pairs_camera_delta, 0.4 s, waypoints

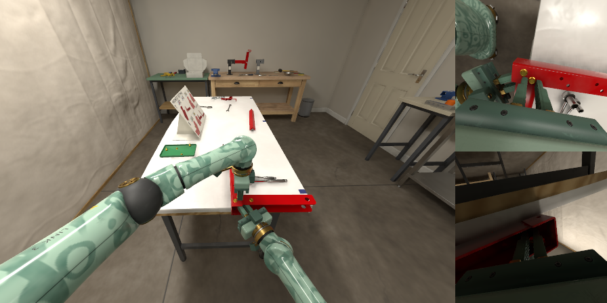R 46 194 585, -49 -51 71, -87 28 -40, 10. L 46 162 571, 1 82 57, 3 -57 82, 17. Base. Head 0 35. Camera 532, 0 -82 -57

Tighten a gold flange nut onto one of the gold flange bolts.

R: position x=+0 y=+0 z=+0 grip=-10 | L: position x=-1 y=-2 z=+4 rotation rx=+0.0 ry=-37.9 rz=-26.6 | base forward=+0 left=+0 turn_left=+0.0
